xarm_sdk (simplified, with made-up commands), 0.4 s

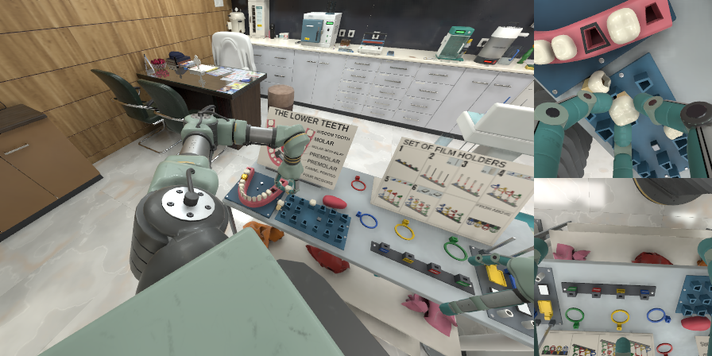R 436 -120 256, 0 0 -100, 0 100 0, 142, tips 0 -82 147, 71 41 147, -71 41 147. L 420 406 90, 0 0 -100, 91 41 0, 23, tips 0 20 146, 17 -10 146, -16 -9 146. Base. Head 54 46. Camera 72 67 647, 40 57 -72, 81 -58 0
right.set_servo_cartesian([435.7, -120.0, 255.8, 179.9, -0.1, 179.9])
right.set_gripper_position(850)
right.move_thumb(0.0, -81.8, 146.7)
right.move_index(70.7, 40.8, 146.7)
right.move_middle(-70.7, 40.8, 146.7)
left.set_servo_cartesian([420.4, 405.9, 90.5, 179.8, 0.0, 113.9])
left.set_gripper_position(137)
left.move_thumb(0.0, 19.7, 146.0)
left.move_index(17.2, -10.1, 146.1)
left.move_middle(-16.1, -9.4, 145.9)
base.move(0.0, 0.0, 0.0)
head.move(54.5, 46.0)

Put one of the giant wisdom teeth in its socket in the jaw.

right.set_servo_cartesian([436.0, -119.5, 255.6, 179.9, -0.2, 179.9])
left.set_servo_cartesian([458.3, 483.4, 80.3, 180.0, 0.0, 105.9])
left.set_gripper_position(50)
left.move_thumb(0.0, 9.7, 141.7)
left.move_index(3.8, -2.5, 139.6)
left.move_middle(-3.8, -2.5, 139.5)
base.move(0.1, -0.1, 0.0)
